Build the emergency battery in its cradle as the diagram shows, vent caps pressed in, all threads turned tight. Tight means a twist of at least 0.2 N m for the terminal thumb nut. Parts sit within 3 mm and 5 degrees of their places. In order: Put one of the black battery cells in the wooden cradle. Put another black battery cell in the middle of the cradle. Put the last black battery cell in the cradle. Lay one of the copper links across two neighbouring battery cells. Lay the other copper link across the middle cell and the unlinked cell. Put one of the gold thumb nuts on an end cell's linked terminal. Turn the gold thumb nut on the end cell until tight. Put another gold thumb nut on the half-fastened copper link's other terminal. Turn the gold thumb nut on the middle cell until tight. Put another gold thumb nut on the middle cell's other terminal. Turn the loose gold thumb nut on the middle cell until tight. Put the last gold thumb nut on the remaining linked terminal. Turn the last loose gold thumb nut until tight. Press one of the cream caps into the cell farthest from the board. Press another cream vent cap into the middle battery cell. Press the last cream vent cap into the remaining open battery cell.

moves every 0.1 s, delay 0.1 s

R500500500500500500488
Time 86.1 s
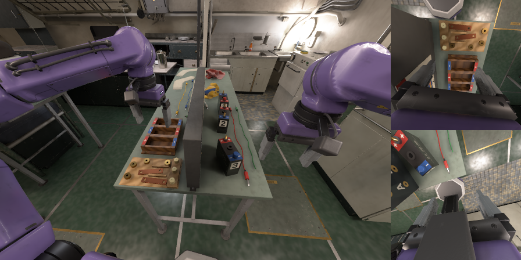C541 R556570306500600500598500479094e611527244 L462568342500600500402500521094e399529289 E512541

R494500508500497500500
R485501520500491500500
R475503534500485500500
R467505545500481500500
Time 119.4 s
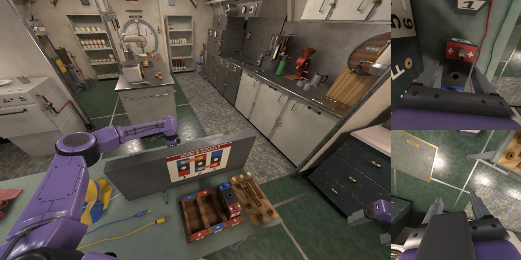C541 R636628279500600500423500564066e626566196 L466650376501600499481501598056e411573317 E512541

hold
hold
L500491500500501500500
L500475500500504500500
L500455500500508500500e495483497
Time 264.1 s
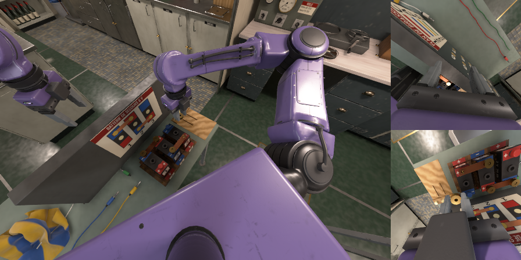C562 R483608325500600501446501416026e565550339 L402587315500600500502500600066e376545236 E473562

R505526469499448500500e497529507
R503540482499453500500
R502541491499461500500
R501532497500475500500
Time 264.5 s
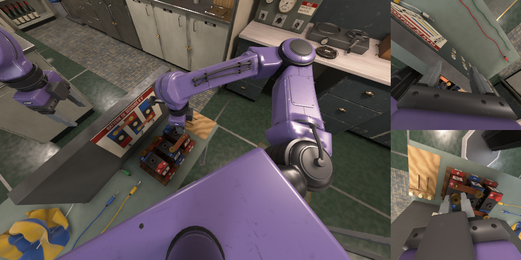C562 R484619317500600500501500400026e564560341 L402587314500600500502500600066e376545236 E473562

R500519499
R500509499
hold
hold
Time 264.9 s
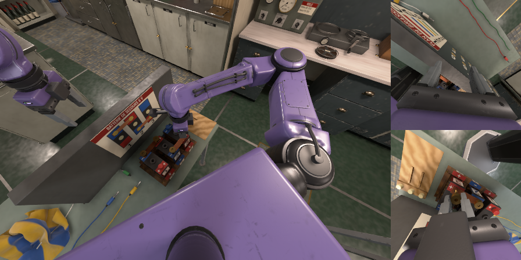C562 R484624316500600501512500401026e564564341 L402587315500600500502500600066e376545236 E473562

hold
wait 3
R501502500
R502505501499500501500
R502508501
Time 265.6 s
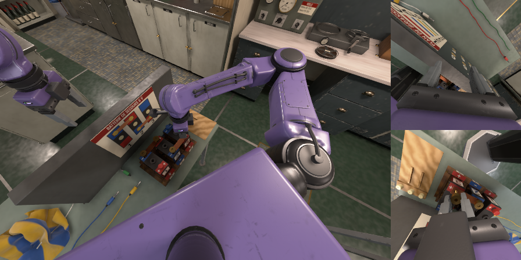C562 R485625316500600500512500401026e565564341 L402587315500600500502500600066e376545236 E473562

R501510500
R501511500
R500512499
hold
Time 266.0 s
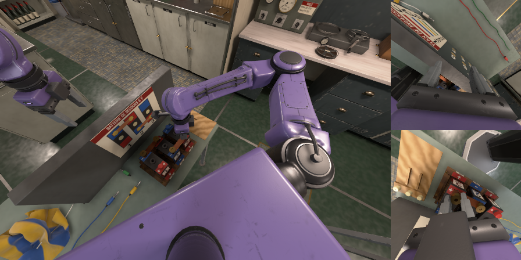C562 R485629317500600499512500401026e565567341 L402587315500600500502500600066e376545236 E473562

R500504500
hold
hold
R500501500500525499500e497498500
R500501500500550499500
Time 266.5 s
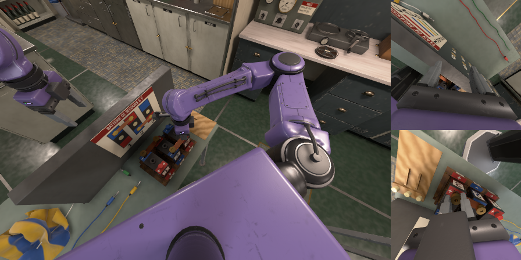C562 R485629317499600500511500401025e565567341 L402587315500600500502500600066e376545236 E473562

R500502500500570499500e497487500
R500502500500574500500
R500502500500575499500e496483499
R500502501500575499500
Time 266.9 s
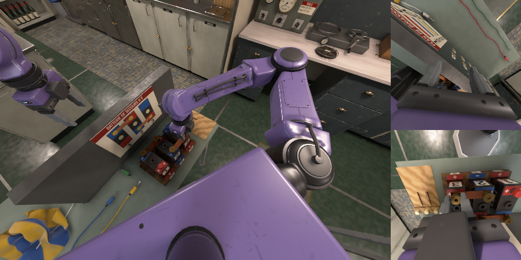C562 R485629316499600500438499422025e564561341 L402587315500600501502499600066e375545236 E473562

R500502501500576499500e496483499
R500502501500576499500
R500502501500575499500e495483498
R500502501500575499500
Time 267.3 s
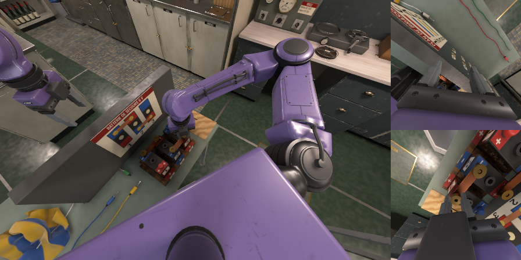C562 R485629316499600500400499500025e563555341 L402587315500600501502499600066e376545236 E473562

R501502501499575499500e495482496
R501502501499576499500
R501502501499576499500e495482496
R501501501500575499500
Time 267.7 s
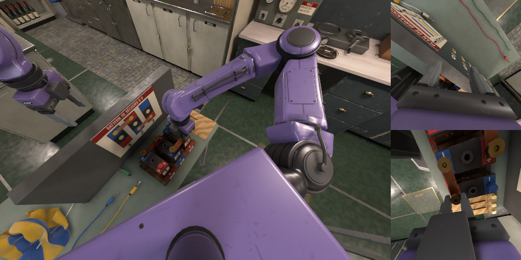C562 R484629316499600500429500571025e562550340 L402587315500600500502500600066e376545236 E473562

R502501501499575499500e493480494
R502501501499575499500
R502501501499576499500e492478492
R502501500499576499500
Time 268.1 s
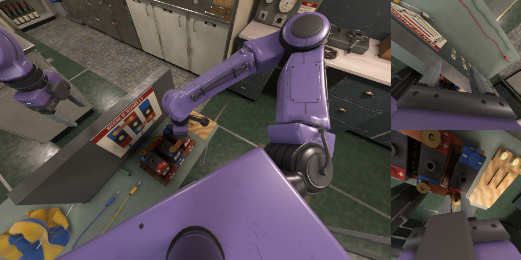C562 R484629317499600500523500597025e559540336 L402587315500600500502500600066e376545236 E473562

R502501500499576499500e489477489
R502501500499575499500
R502501500499575499500e487475486
R502501499500571499500e487476486
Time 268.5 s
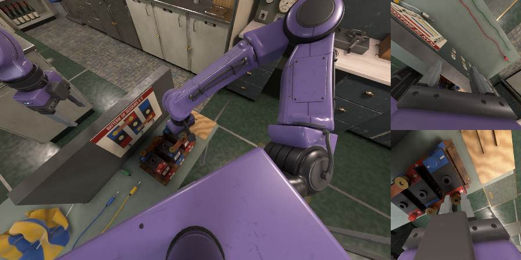C562 R484629317499600500590501543025e555531332 L402587314500600500502500600066e376545236 E473562

R501501499500550499500
R501501499500522499512
R501502499499483500500
R500501499500453500500e508518511
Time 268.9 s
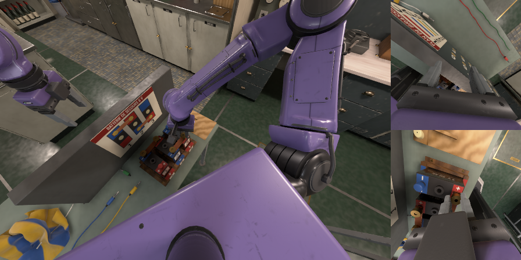C562 R485630317500600500600500491037e553528330 L402587315500600500502500600066e376545236 E473562

R500501500500433500500
R500500500500427500500e512527515
R501501500500426500500
R500501500500426501500e511527512
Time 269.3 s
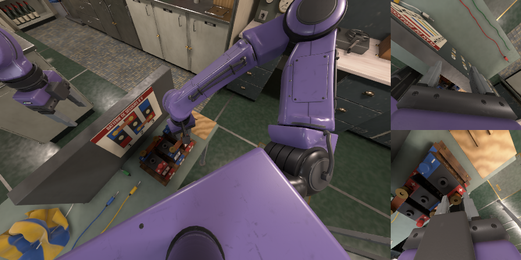C562 R485630316500600499578500562037e557536335 L402587315500600500502500600066e376545236 E473562

R500501500501425501500
R500500500500425501500e509525509
R500500500501425500500
R500501500500426500500e507524507
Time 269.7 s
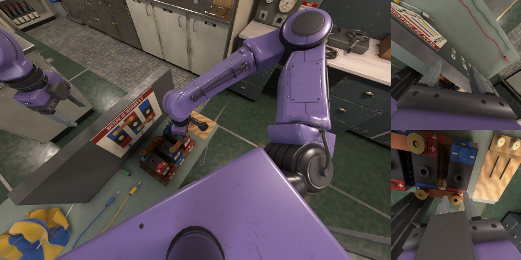C562 R485630317500600499499501600037e560545338 L402587315500600500502500600066e376545236 E473562

R500501500500426500500
R500501500500426500500e507524506
R500500500500426501500
R500501500500426501500e505521504
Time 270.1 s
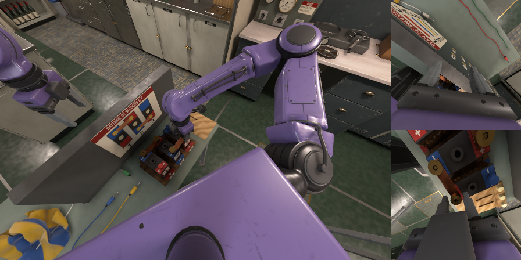C562 R485630317500600499422501562037e562552340 L402587315500600500502500600066e376545236 E473562

R500501500500426501500
R500501499500425501500e504520503
R500500500500425501500
R500501500501425501500e504521502
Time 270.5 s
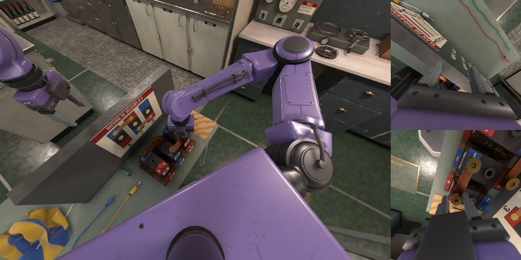C562 R485631317500600499403500478037e563559341 L402587315500600500502500600066e376545236 E473562

R501501500501426501500
R501501499501426501500e504520501
R500500500500426500500
R500501500500425500500e502520501
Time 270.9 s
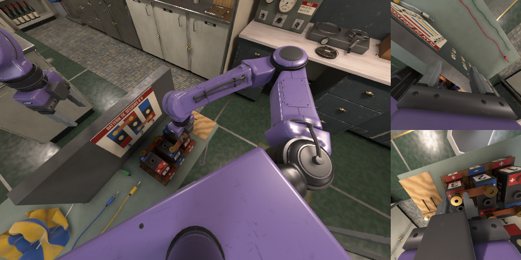C562 R485631317500600500447500415037e564563341 L402587314500600500502500600066e376545236 E473562

R500501500500425500500
R500501499500430500500
R500500500500451501500e500511499
R500500499500479500476
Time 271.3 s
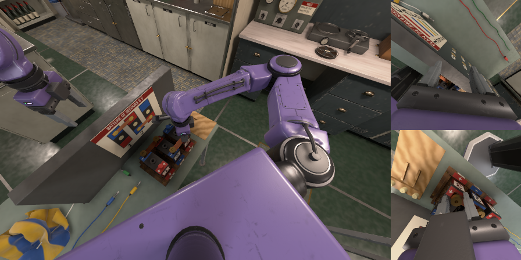C562 R485631316500600500541500409037e565570341 L402587314500600500502500600066e376545236 E473562

R500500500500517500500
R500500500500548500500e498489500
R500500500500567500500
R500500500500574500500e499485500
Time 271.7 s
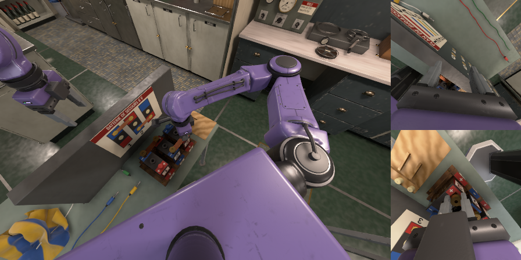C562 R485631316500600500520500402026e564568341 L402587315500600500502500600066e376545236 E473562

R500500500500575499500
R500500500500575499500e498485500
R500500500500575499500
R500500501500575500500e499485499
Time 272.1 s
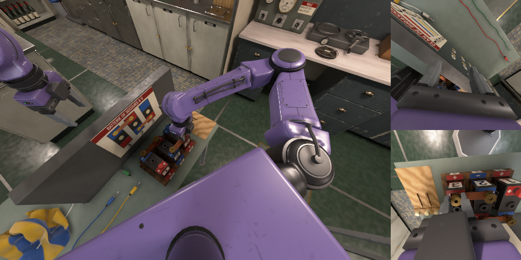C562 R485631316500600500436500423026e564562341 L402587315500600500502500600066e376545236 E473562

R500500501500574500500
R500500501500574499500e498483499
R501500501500574499500
R501500501500575499500e495482497
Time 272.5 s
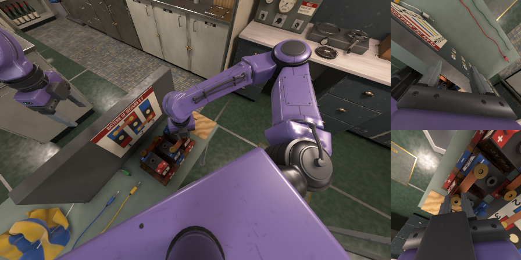C562 R485631316500600500400500502026e563556341 L402587315500600500502500600066e376545236 E473562

R501500501500575499500
R501500501500575499500e494481496
R501500501500575499500
R501500501500575499500e496480496
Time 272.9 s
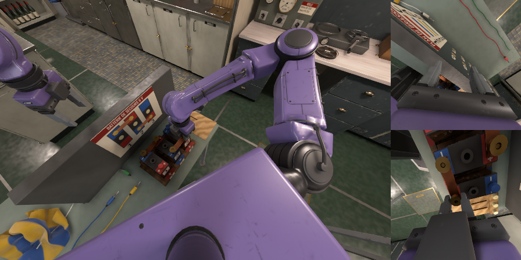C562 R485631316500600500439500579026e561549339 L402587315500600500502500600066e376545236 E473562

R501500501499575500500
R501500500499575500500e494479493
R501500500499575499500e492477492
R502500500500574499500
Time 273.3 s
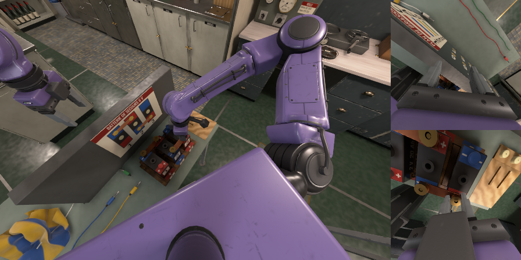C562 R484631317499600500525500597026e559541337 L402587315500600500502500600066e376545236 E473562

R501500500500574499500e490476490
R501500500500575499500
R501500500500575499500e488476488
R501500500500571499500
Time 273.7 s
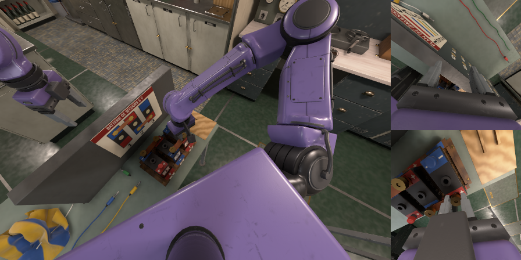C562 R484631317500600500591500541025e554532333 L402587315500600500502500600066e376545236 E473562

R501500500500550499500
hold
R501500500500507500500
hold
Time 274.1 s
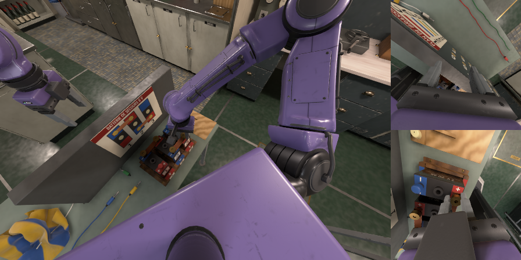C562 R485631317500600500599500487025e552528330 L402587315500600500502500600066e376545236 E473562

hold
R501500500500475500511e507512508
R501500500500450500500
R501500499500430500500e514527516
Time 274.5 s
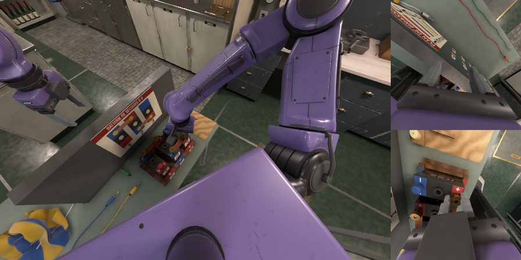C562 R485631317500600500600500501036e554531332 L402587315500600500502500600066e376545236 E473562

R500500500500426501500
R500500500500425501500e512527512
R499500500500425500500e511525511
R500500500500425500500
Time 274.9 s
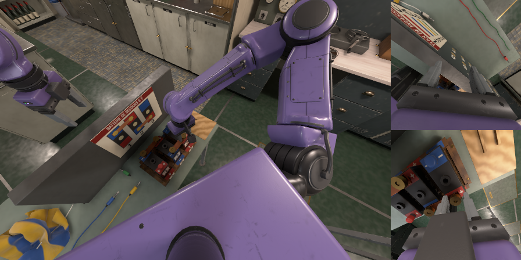C562 R485631316500600500563501578036e558540336 L402587314500600500502500600066e375545236 E473562

R500500500500426500500e508524508
R500500500500426501500
R500500500500426501500e507523506
R500500500501425501500
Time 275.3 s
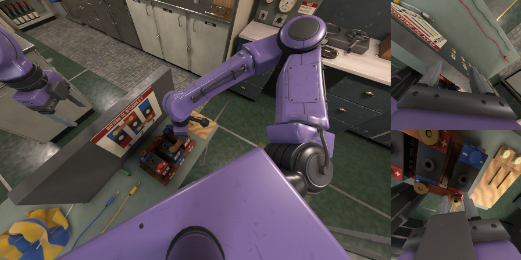C562 R485631316500600499478501598036e561547339 L402587314500600500502500600066e376545236 E473562

R500500500501425501500e506522505
R500500500500425500500
R500500500500426500500e504521504
R500500500500426500500
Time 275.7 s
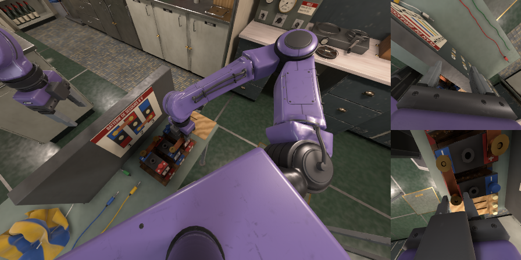C562 R485631317500600499410500544036e562555340 L402587315500600500502500600066e376545236 E473562

R500500500500426501500e504519502
R500500500500425501500
R500500500500425501500e503520501
R500500500500425501500
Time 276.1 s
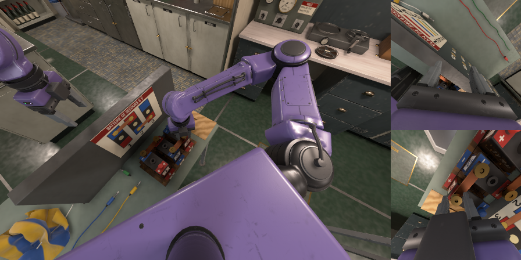C562 R485631317500600499410500457036e563561341 L402587314500600500502500600066e376545236 E473562

R500500499500426501500e504520501
R500500500500426501500
R500500500500425501500e502519501
R500500500501425501500
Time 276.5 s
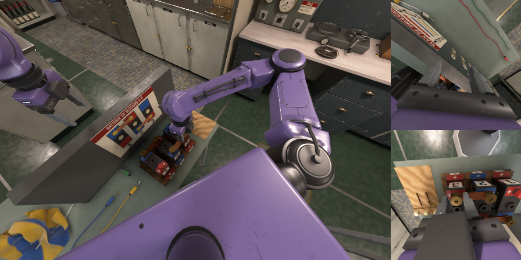C562 R485631316500600499478499403036e564567341 L402587315500600500502500600066e376545236 E473562

R500500499501429500500
R500500499500450500500e501512500
R500500499500479500476
R500500500500518500500
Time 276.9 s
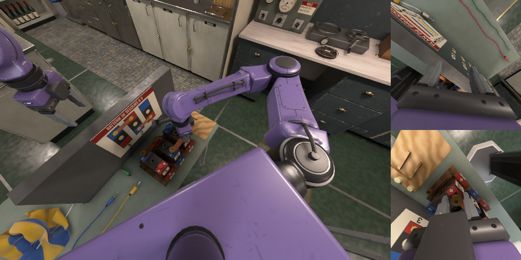C562 R485631316500600500550500414036e565571341 L402587315500600500502500600066e376545236 E473562

R500500500500548500500
R500500500500567500500e498486500
R500500500500574500500
R500500500500575499500
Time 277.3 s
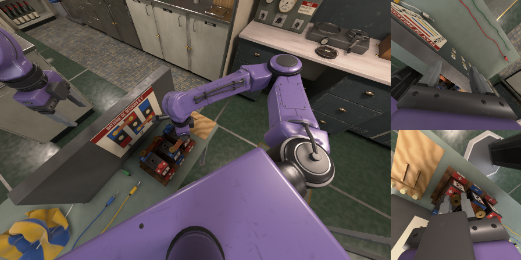C562 R484631317500600500499500400026e564567342 L402586315500600500502500600066e376545236 E473562

R500500500500575499500e497482500
R500500500499575499500
R500500500500575500500e497485499
R501500501500575500500
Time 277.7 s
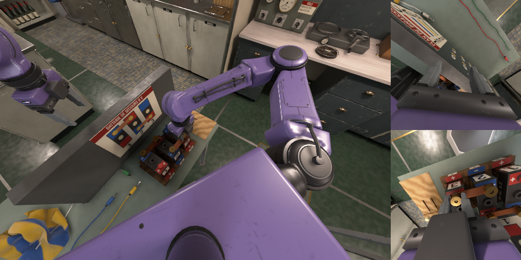C562 R485631316500600500421500439026e563560341 L402586315500600500502500600066e376545236 E473562

R501500501500574499500e496483498
R501500501500574499500
R501500501500574499500e497483498
R501500501500575499500
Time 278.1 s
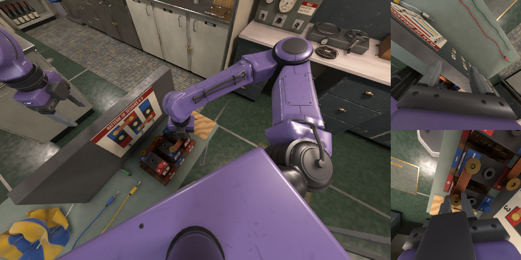C562 R485631317500600500403500524026e562554341 L402587315500600500502500600066e376545236 E473562

R501500501500575499500e495482497
R501500501499575499500
R501500500499575499500e494481495
R501500500499575499500
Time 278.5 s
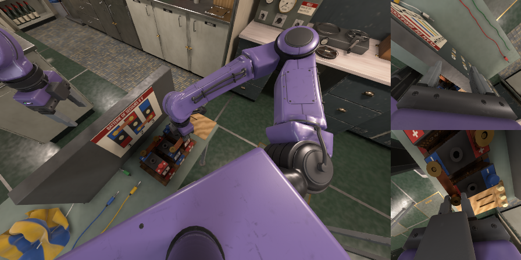C562 R485632317499600500459500591026e561548339 L402587315500600500502500600066e376545236 E473562

R501500500500575499500e493479494
R501500500500575499500
R501500500500575499500e491477492
R501500500499574499500
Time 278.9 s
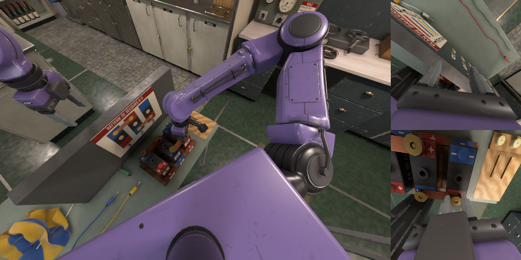C562 R484631316500600500546500589026e557540336 L402587315500600500502500600066e376545236 E473562

R501500500499574499500e490477490
R501500500500575499500e489476488
R501500500500571499500
R501500500500550499500
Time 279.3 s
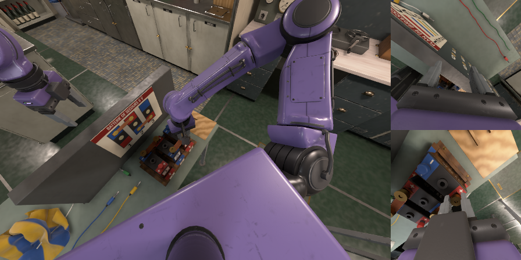C562 R485631317500600500598500520026e554532332 L402587315500600500502500600066e376545236 E473562

R501500500500521500510
R501500500500482500500e502507504
R501500500500452500500e509519511
R500500500500433500500
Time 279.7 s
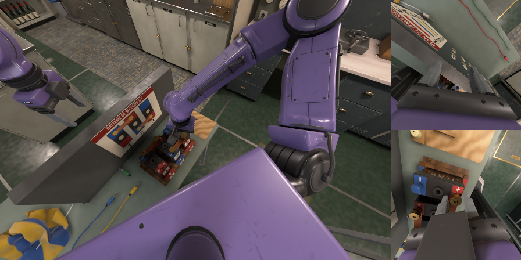C562 R485631317500600499600500502036e554531333 L402587315500600500502500600066e376545236 E473562

R500500500501427500500e513527514
R500500500501425501500
R500500500500425501500e510525510
R500500500500425500500e508523509
